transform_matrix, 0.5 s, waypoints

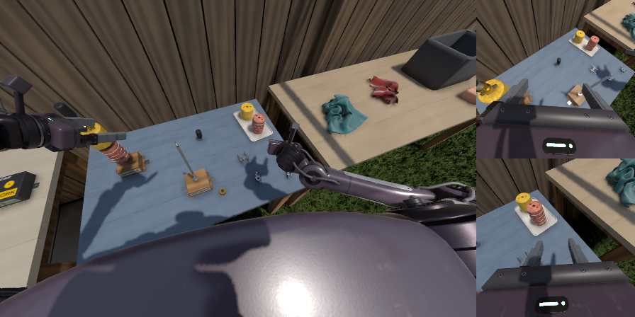R 480 -259 200, 73 -23 -64, -32 -95 -3, 50. L 482 298 402, 59 -42 -69, -58 -81 0, 110. Base. Camera 120 -12 741, 50 -10 -86, -19 -98 0
right matrix: 0.601 -0.320 0.733 0.480 -0.226 -0.947 -0.229 -0.259 0.767 -0.028 -0.641 0.200; gripper: 0.050
left matrix: 0.563 -0.583 0.586 0.482 -0.405 -0.812 -0.420 0.298 0.721 -0.001 -0.693 0.402; gripper: 0.110
base: 0.000 0.000 0.000

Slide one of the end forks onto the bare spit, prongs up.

right matrix: 0.592 -0.456 0.664 0.373 -0.304 -0.890 -0.340 -0.314 0.746 -0.001 -0.666 0.062
left matrix: 0.562 -0.583 0.586 0.480 -0.405 -0.812 -0.420 0.297 0.721 -0.002 -0.693 0.402
